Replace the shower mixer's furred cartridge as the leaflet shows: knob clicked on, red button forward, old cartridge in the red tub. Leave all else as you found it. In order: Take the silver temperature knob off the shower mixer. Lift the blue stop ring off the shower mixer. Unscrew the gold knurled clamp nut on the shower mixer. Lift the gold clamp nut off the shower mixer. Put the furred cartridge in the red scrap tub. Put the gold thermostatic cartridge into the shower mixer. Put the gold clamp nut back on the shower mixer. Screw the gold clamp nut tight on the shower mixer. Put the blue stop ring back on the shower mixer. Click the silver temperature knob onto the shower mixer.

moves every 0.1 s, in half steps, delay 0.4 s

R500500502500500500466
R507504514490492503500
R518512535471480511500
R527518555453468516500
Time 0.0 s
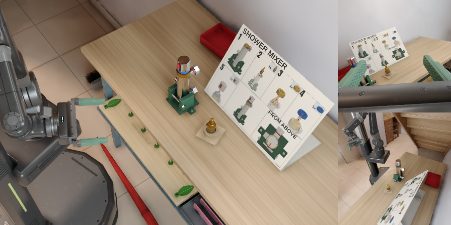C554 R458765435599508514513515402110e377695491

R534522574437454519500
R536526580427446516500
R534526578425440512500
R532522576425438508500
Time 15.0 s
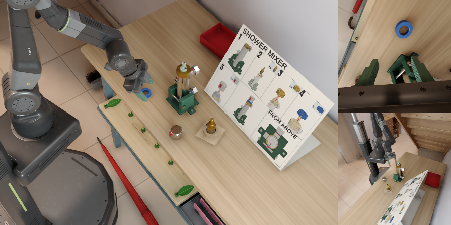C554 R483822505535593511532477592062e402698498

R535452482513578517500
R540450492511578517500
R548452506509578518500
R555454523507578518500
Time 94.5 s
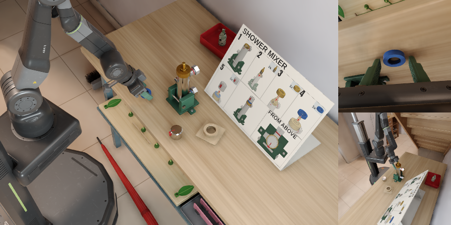C554 R480841520544587520458500591043e419705509

hold
R500474500
R502446500
R506416496500502500500
R514398495500504500500
R524390493500504500500
R535390490500506500500
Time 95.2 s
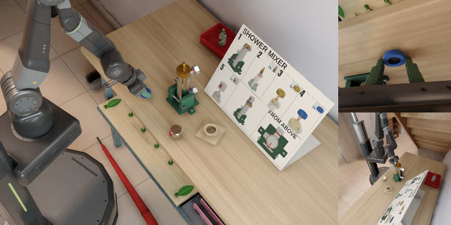C554 R480839520544588520458500591040e416704508

R545392488500508500500
R553396487500508500500
R563402483500510500500
R573408480500510498500
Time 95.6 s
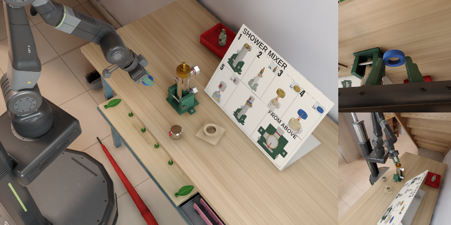C554 R484818519544588519460500592040e398697499

R579420478498510498500
R581438478498510500500
R565480483500508500500
R541514488500506498500
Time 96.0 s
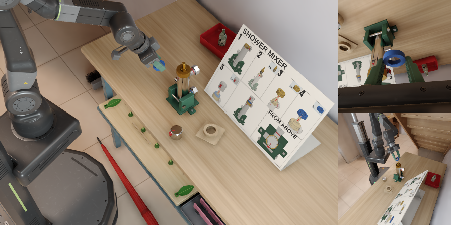C554 R495795516545588517466499594040e391696495

R518516495
hold
hold
hold
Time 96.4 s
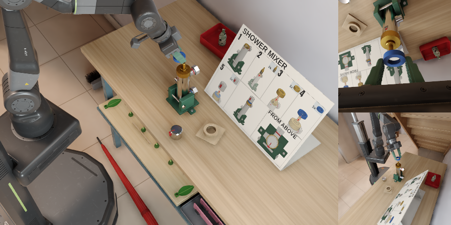C554 R512783511546588513473500596040e399697496

hold
R498514500
R498530500
R498536502
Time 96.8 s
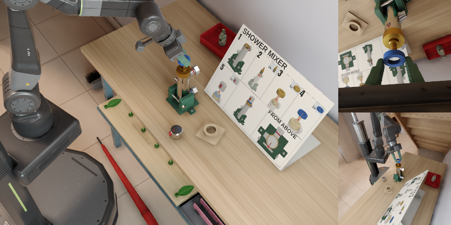C554 R515785510547587512474500597040e402698497

R498532502
R498526500
R498520500
R498512500
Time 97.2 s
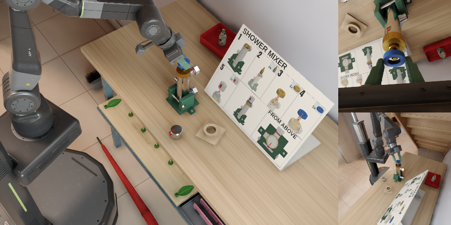C554 R515790510547587512474500597040e403698497

hold
hold
R496500500500500500510
hold
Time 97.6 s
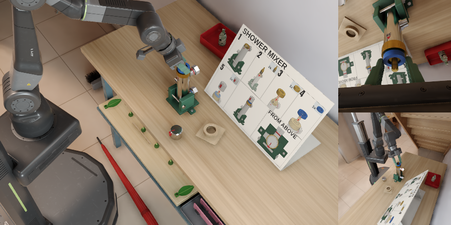C554 R515795510547587512474500597040e406699498

R498500500
hold
hold
hold
R484484493500502500516
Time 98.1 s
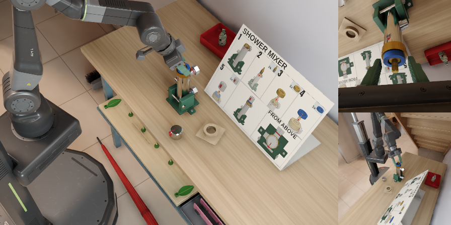C554 R515795510547587513474500597050e406699498

R467474480
R442490457500506500500
R427518438500510498500
R430544426500514498500
R442564419500516498500
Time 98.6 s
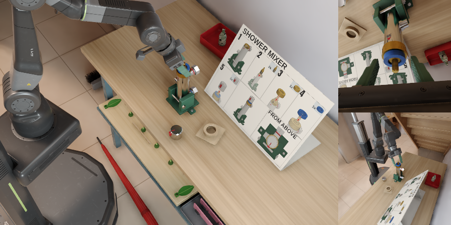C554 R514794510547587512475500597066e405698498

R466580416500518498500
R488588417500520500500
R512592427500518500500
R527590439498516498500
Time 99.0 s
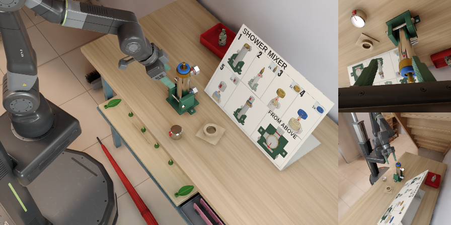C554 R500798497549587509481500598066e394696493

R528578459498512500500
R523560479
R513532491
hold
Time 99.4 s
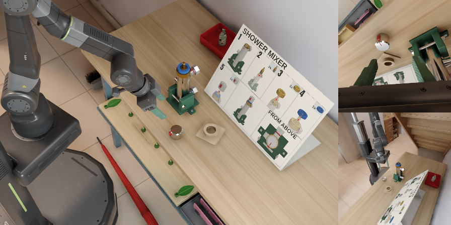C554 R497817479550586503495499600066e406698491

hold
R500498502
R502502502
R510516501
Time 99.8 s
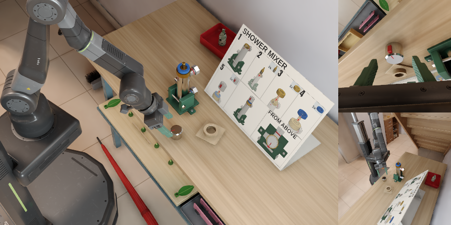C554 R502830473550586500500500600066e421704490

R518530501
R522540501
R522538501
R516528501
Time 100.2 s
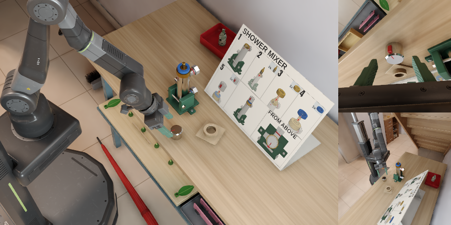C554 R502830473550586500500500600066e422704490

R508518500
R504508500500500498500
hold
hold
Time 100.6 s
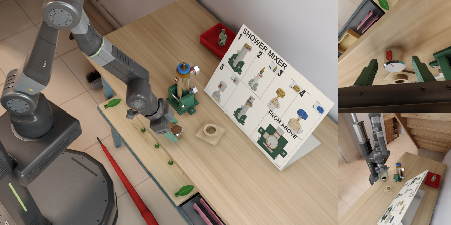C554 R507838473550586500500500600066e431709490

R498500500500500500466
hold
hold
hold
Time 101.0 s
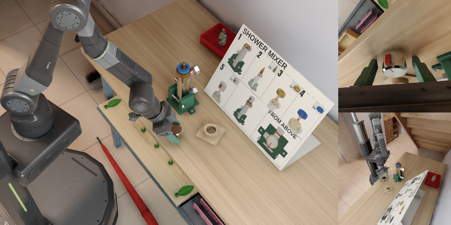C554 R509841473551586500500500600066e434711490

hold
hold
hold
hold
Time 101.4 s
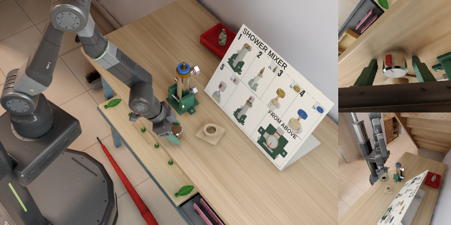C554 R509841473551586500500500600056e434711490

R498472502
R498442504
R500412506
R501396512500498500500
R501388520500494500500
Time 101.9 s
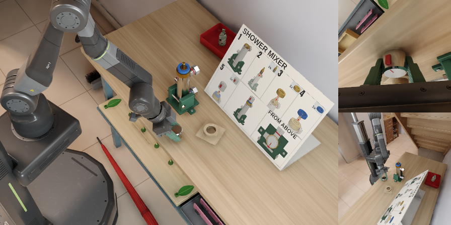C554 R509841473551586500500500600043e434711490

R505386528500494500500
R506388542500492500500
R507394554500488500500
R510404569500484500500
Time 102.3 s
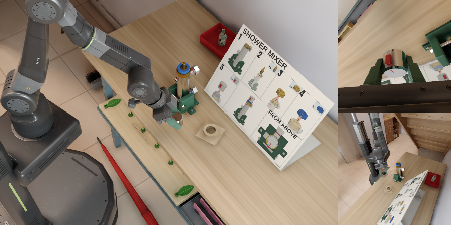C554 R509821475551586500499500600043e420703490

R512416581500482500500
R513432593502480500500
R515450597502480500500
R512480579500484500500
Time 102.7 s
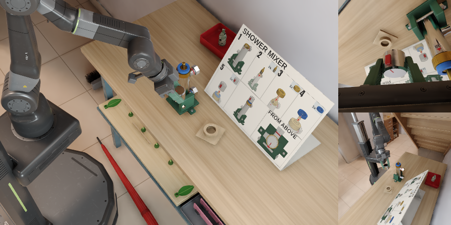C554 R511796485551586504491500600043e404698492

R507506554500488500500
R505510528
hold
R498500500
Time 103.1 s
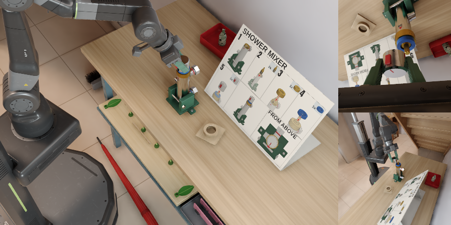C554 R514783505549586511477500597043e399697495

hold
hold
hold
R496508500
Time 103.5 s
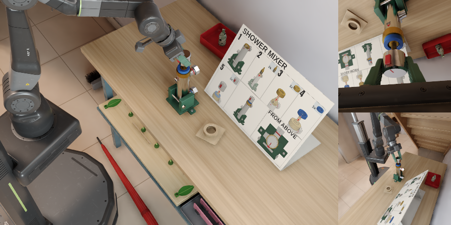C554 R515785510549586513473500596043e401698497

R496518500
R498524500
R498526500
R498526500
R498522500
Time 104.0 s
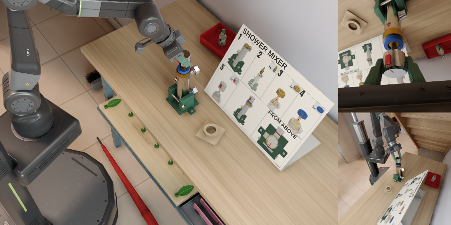C554 R515786510549586513473500596043e402698497

R498516500
R496520500
R496522500500500502500
hold
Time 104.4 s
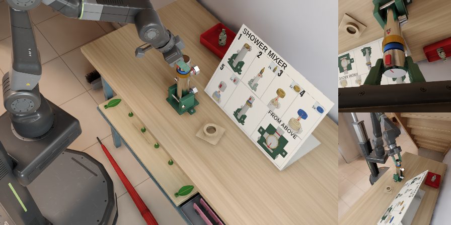C554 R515792510549586513473500596043e404698497

R498518500
R498514500
R498512500
hold
hold
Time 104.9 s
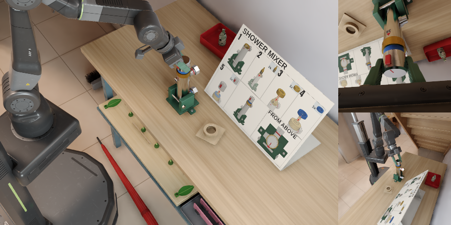C554 R515792510550586514473500596043e404698498

R498508500500500502508
R498504500
R498500500
R498496500
hold
R498494500
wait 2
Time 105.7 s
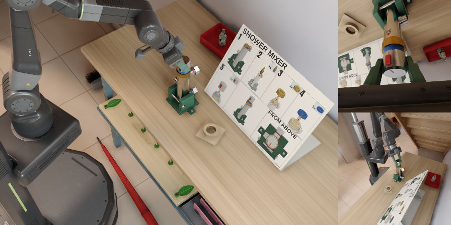C554 R515792510549586514473500596043e404698497

R498498500
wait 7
R498498500500500500510
R498498500500500500509
hold
hold
hold
hold
hold
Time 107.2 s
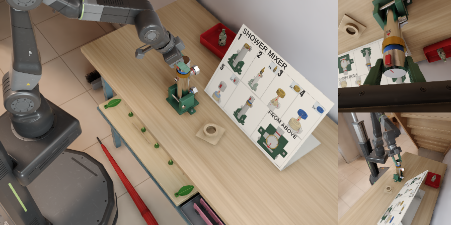C554 R515792510549586514473500596043e404698497

hold
R490484499500500500528
R480466495
R468450492
R458442490
R449440487
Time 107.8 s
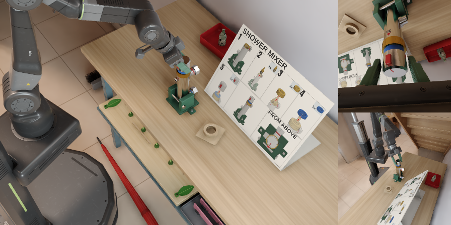C554 R515792510549586514473500596052e404698497

R447444485
R457456488
R470472492
R484486497
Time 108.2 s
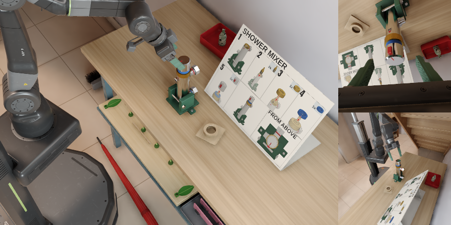C554 R507780508549586514473500596080e394696495

hold
hold
hold
hold
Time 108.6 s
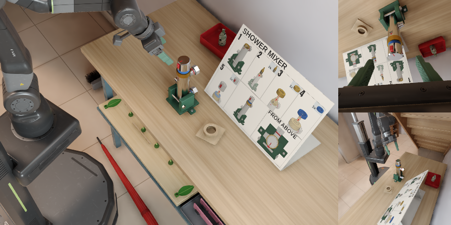C554 R499772506549586514473500596080e382695492

hold
hold
hold
hold
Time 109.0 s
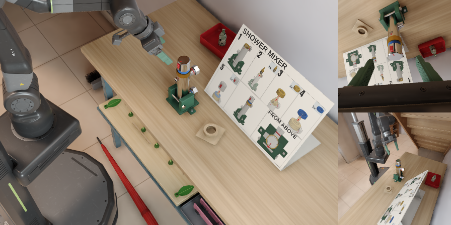C554 R499772506549586514473500596080e382695491

hold
hold
hold
hold
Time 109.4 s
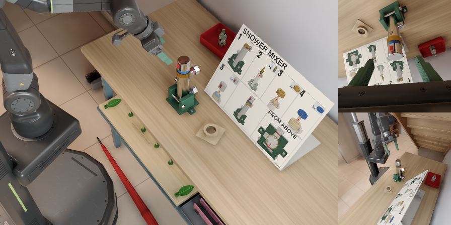C554 R499772506549586514473500596080e382695491

hold
hold
hold
hold
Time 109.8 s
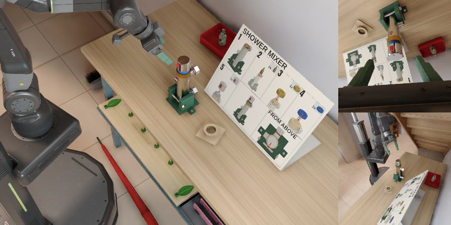C554 R499772506549586514473500596080e382695491

done
